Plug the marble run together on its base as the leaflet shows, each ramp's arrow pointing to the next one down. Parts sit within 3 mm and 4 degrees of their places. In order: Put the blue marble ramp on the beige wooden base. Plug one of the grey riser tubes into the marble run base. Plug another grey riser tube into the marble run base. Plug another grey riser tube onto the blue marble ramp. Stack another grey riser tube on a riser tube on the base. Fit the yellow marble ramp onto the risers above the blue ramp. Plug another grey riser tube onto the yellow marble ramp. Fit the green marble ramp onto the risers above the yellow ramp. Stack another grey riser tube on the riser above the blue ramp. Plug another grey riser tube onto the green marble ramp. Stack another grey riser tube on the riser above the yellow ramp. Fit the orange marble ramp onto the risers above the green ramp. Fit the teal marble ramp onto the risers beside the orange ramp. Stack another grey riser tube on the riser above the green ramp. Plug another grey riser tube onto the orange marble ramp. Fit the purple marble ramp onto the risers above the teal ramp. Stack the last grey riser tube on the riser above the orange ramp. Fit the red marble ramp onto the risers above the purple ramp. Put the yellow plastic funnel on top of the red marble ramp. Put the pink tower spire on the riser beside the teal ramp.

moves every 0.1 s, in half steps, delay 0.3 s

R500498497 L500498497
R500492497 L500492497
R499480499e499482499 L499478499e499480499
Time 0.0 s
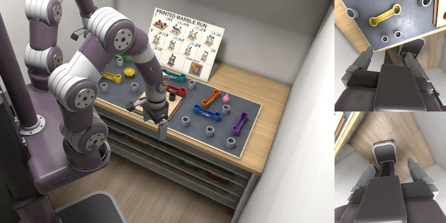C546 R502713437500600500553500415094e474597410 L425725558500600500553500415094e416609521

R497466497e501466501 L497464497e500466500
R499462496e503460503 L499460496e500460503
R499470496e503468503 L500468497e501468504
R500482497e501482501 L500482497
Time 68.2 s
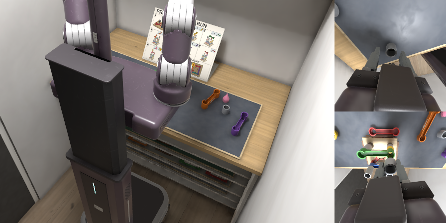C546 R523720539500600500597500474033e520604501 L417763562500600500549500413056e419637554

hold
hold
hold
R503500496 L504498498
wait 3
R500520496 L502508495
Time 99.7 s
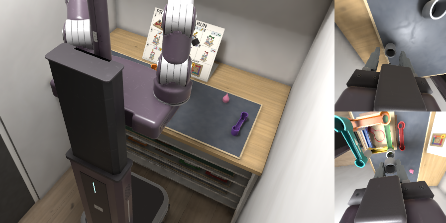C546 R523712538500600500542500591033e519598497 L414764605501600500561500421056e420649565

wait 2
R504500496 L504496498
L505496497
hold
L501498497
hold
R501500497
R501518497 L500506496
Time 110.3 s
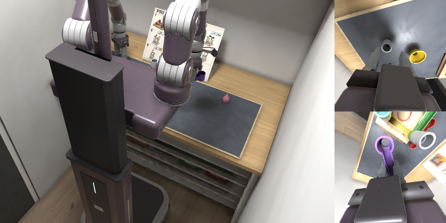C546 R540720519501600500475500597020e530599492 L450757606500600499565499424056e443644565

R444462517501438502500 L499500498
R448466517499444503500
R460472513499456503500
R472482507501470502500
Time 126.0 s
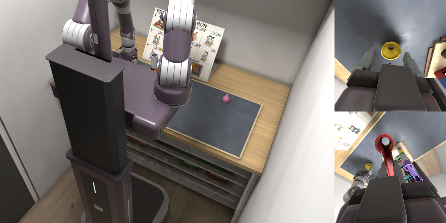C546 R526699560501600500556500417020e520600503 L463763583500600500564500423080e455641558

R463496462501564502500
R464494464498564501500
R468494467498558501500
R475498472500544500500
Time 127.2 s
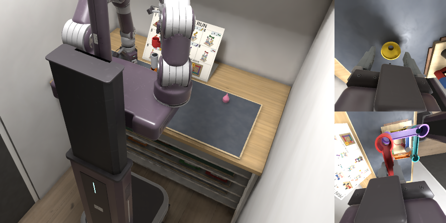C546 R510696545500600500455500410020e513593492 L463763583500600500564500423080e455641558

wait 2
R500520496500502500500 L501506497
R498542496 L503514496
R499548498 L503520496
R499542498 L501520497
R499532498 L501516497
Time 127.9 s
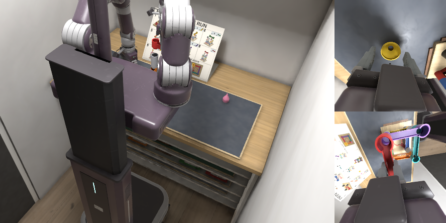C546 R510699545501600500455500411020e513594493 L463764583500600500564500423080e455641558

R501522497 L501510497500500500460
R501514497 L501504497500500500460
R501510497 L501498497502500499460
R501506497 L499498498502500499490
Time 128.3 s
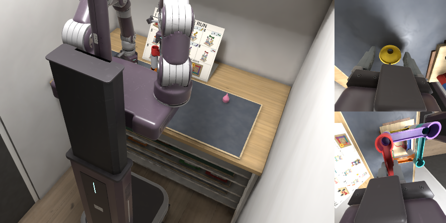C546 R509708545501600500455500411020e512599498 L464768583500600500564500423080e455645559

R500502496 L500498500500500500490
L502498499500500500490
hold
hold
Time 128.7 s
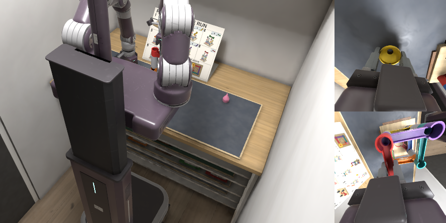C546 R510710545500600501455501411020e512600499 L464769583500600500564500423056e455646559

hold
R500500496499500498521 L499470498
L501438497
R500498496 L508416489
R501490497500500500515 L515404481
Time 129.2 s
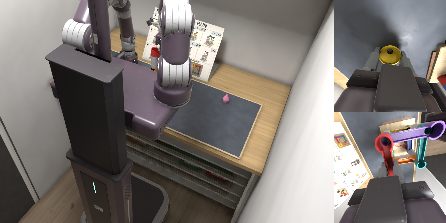C546 R509710545500600501455501411020e512600499 L464768583500600500564500423056e455646559

R503466496 L522400476
R512444496 L526400471
R545450496500488500500 L530400470
R583472497500474500500 L530402470
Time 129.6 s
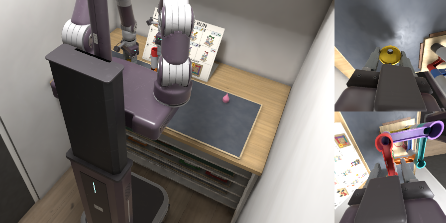C546 R509709545501600500455500411056e512600499 L466749581500600501564501423056e455631554

R602490499500468500500 L528402471
R608502498498468501500 L529402472497498499500
R606516497500466500500 L528402471
R601530497502466499500 L528400471
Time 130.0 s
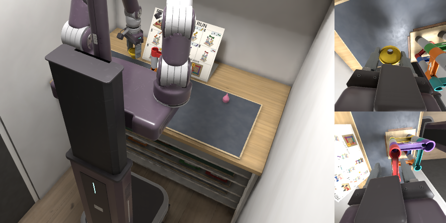C546 R519700545500600501464501407056e517595494 L471730576500600501564501423056e456612543

R594546496501466497500 L529402468
R588560497499466498500 L531404464
R581572498499466498500 L540414460
R575578499501468497500 L549428451
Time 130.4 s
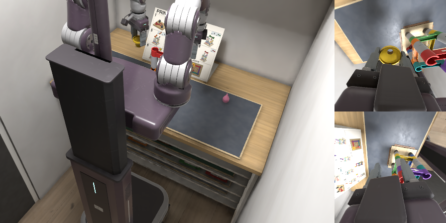C546 R545705545499600501492501400056e528598496 L479706569501600501565501424056e454598531

R572580498502468499500 L558448442498498501500
R572580496502468499500 L559468439
R572582498503468496500 L548482452
R571582499501466497500 L532494466
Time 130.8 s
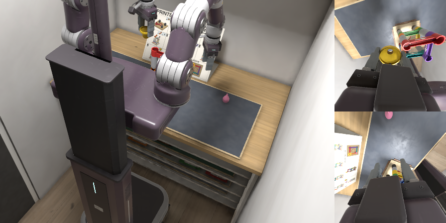C546 R562721544499600499517500401056e541609503 L488689560500600501565501424056e452589518

R571580499502466499500 L515498481
R571578499502468499500
R568576498501470497500
R561572497503472496500
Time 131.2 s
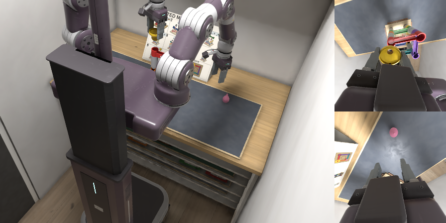C546 R579739544499600499541500409056e553625508 L498686551500600501565501424056e455588513

R539558498503478496500
R520544499501484497500
R506524499
R499506498502498499500
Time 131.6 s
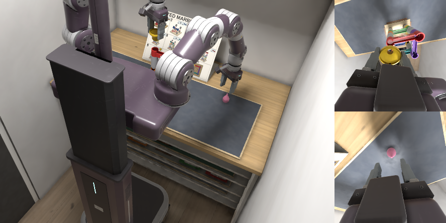C546 R593755544499600500560500420056e563643509 L498686551500600500565500424056e455588513

R497498499
hold
hold
hold
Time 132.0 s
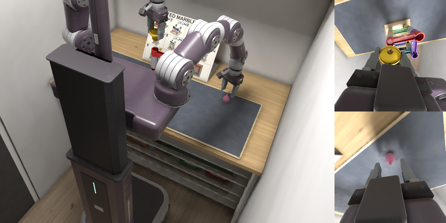C546 R594760544499600500564500423056e564650509 L498686551500600500565500424056e455588513

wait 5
R496496500
L496500500
hold
hold
hold
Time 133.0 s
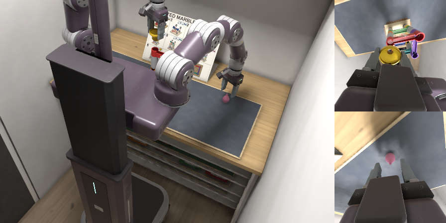C546 R594760544500600500564500423056e564650509 L498686551500600500565500424056e455588513

R496514497 L498520496
R496532496 L498542496
R496542497 L497546499
R499544498 L497542499
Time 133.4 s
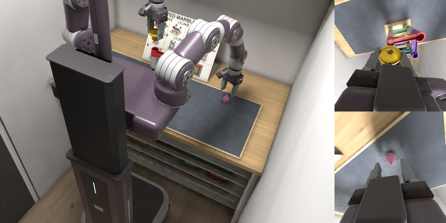C546 R594760544500600500564500423056e564650509 L498686551500600500565500424056e455588513

R499534498 L497532499
R496522497501500497460 L498522496
R496510497501500497460 L496516497
R497500499500500500464 L496510497
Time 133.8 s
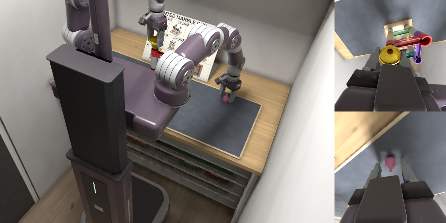C546 R594769544499600500564500423056e565658509 L498696551500600500565500424056e459591517

L498504501
hold
hold
L497504499
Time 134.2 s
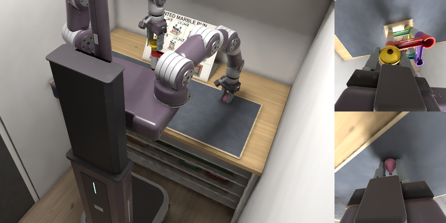C546 R594772543500600500564500423033e564661509 L498700550500600500565500424056e460593518

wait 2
R498472501 L497502499500500500522
R495442498
R478422495 L497500499
R458414492 L496490497
R441412489 L492468497
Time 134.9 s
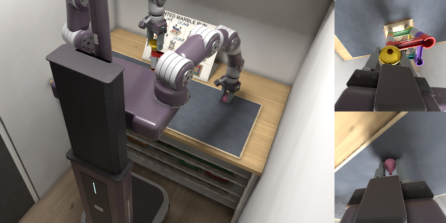C546 R594770543500600500564500423033e564659509 L498700550500600500565500424058e461593518

R431418487 L483450502
R427422487 L452458506
R427422487 L419474511
R427422487 L402482515
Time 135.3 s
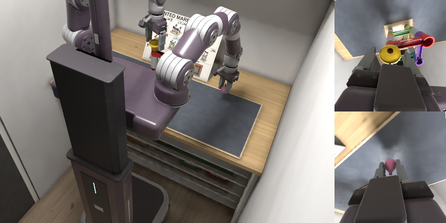C546 R586752542501600501564500423033e560639509 L498697551500600500565500424078e459592517

R427422487498498501500 L399484517500500500492
R427422487e470460488 L400484514e458474492
R429424486 L402486513
R430422485 L407486515
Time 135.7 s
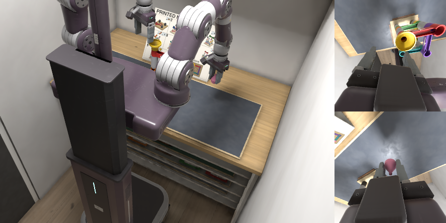C546 R570735540501600500564500423033e549620506 L483690553501600500565500424078e448587513

R428424484 L416490510
R429422486 L441502507
R429424486 L469516504
R429426486 L487514500
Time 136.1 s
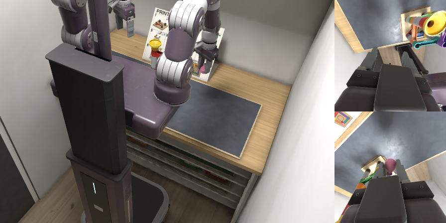C546 R555719537501600500565500424033e537605499 L461687556502600500565499424070e439582510

R424430486
R416440484 L499498498
R409452483
R404466483
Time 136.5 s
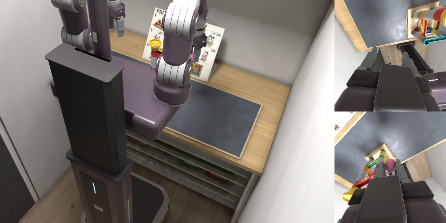C546 R539702535501600500565500424033e526593489 L453689558501600500565499424070e437582511

R399480481499498503500
R397490482
R397498482
R399506481
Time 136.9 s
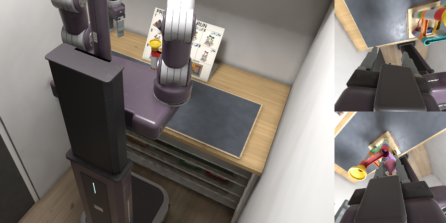C546 R522692532501600500565500424033e517587481 L453689558500600500565500424070e437582511

R404516483
R427542487501498502500
R455564491
R479560495
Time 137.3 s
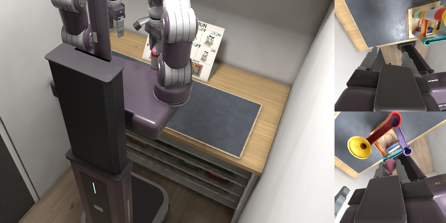C546 R497691528501600500565499424033e508586479 L453689558500600500565500424070e437582511

R495542498
R499520498
hold
R501500497
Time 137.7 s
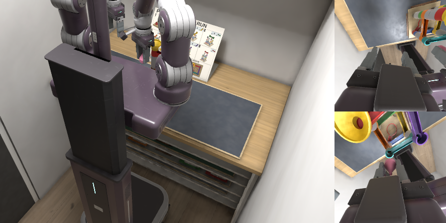C546 R486703526501600500566499425033e502592485 L452689558500600500565500424070e437582511

hold
hold
hold
hold
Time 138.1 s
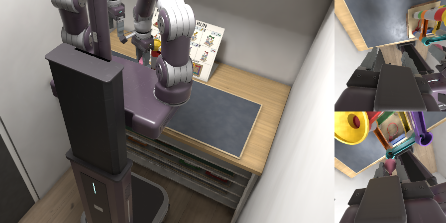C546 R486706526500600500566500425033e501593487 L453689558500600500565500424070e437582511

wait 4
R503500496 L504498498
hold
L503498496
hold
hold
R499518498
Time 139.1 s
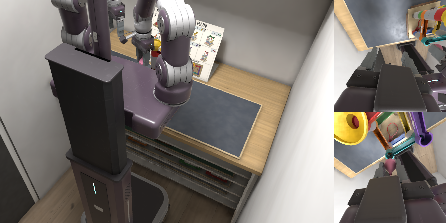C546 R486706526500600500566500425033e501593487 L453689558500600500565500424070e437582511

R499538498
R500544500
R502540499
R501530497
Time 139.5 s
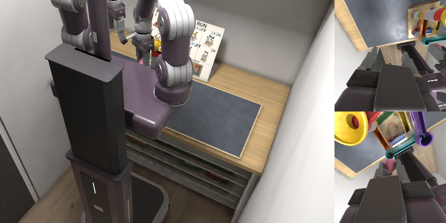C546 R486708526500600500566500425033e501594488 L453689558500600500565500424070e437582511

R501522497
R501516497
R501512497
hold
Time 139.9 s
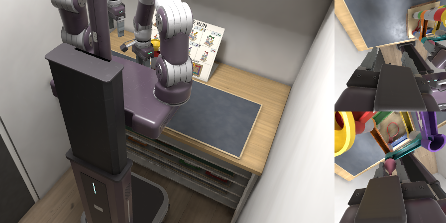C546 R486717526500600500566500425033e499599493 L453689558500600500565500424070e437582511

R501502497
hold
hold
hold
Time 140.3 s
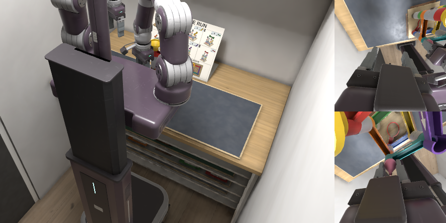C546 R486719526500600500566500425033e498601494 L453689558500600500565500424070e437582511

hold
R501500497500500500520
hold
R501498497
R499490498500500500527
R499470498
R505448497
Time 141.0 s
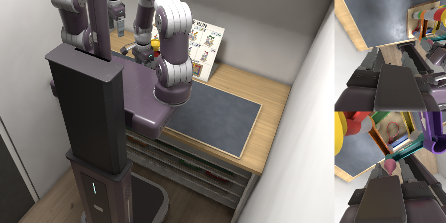C546 R486719526500600500566500425053e498601494 L453689558500600500565500424070e437582511

R527440491
R550444484
R572466478
R590488474
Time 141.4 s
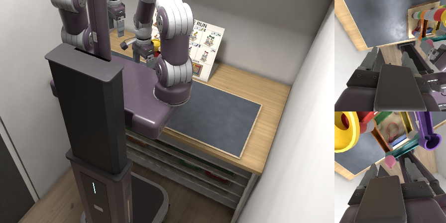C546 R487711526500600500566500425080e500597491 L453689558501600500565500424070e437582511

R596498473
R596500473
R597500470
R597500470
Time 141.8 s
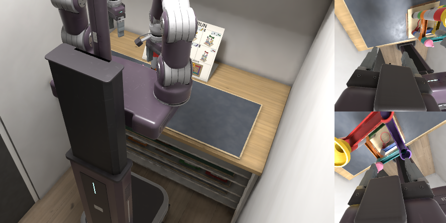C546 R503705521499600500566501425080e509590483 L453689558501600500565500424070e437582511

R597500470
R597500470e543494497 Le500502500
R596500473
R596500473
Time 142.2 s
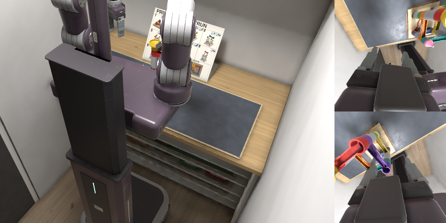C546 R524705515499600501566501425080e518589479 L453689558501600500565500424070e437582511

R591500473
R580500476
R554510482499500498500
R529520490
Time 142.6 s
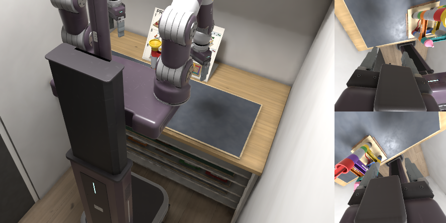C546 R545705509499600501566501425080e528588478 L453689558501600500565500424070e437583511

R511514495
R504504498
hold
hold
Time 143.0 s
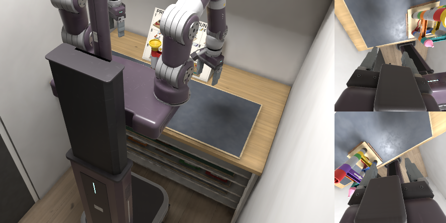C546 R555708506499600500566501425080e535590478 L453689557500600500565500424070e437583511

hold
hold
R499498498
hold
